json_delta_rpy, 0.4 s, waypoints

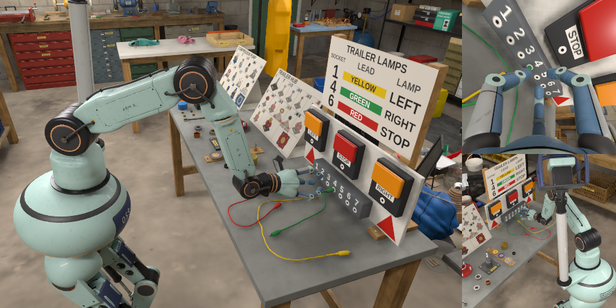R 694 76 913, 92 34 -20, 39 -78 49, 30, tips 0 -23 147, 20 12 146, -20 12 147. Base. Camera 430 -835 1545, -2 87 -50, 100 2 1

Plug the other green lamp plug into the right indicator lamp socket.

{"arm": {"position": {"x": -43.3, "y": -38.0, "z": -1.6}, "rotation": {"roll": -12.6, "pitch": 19.3, "yaw": -9.7}, "thumb": {"thumb_x": 0.0, "thumb_y": -0.6, "thumb_z": -0.8}, "index": {"index_x": 0.6, "index_y": 0.1, "index_z": -0.7}, "middle": {"middle_x": -0.4, "middle_y": 0.3, "middle_z": -0.8}}}
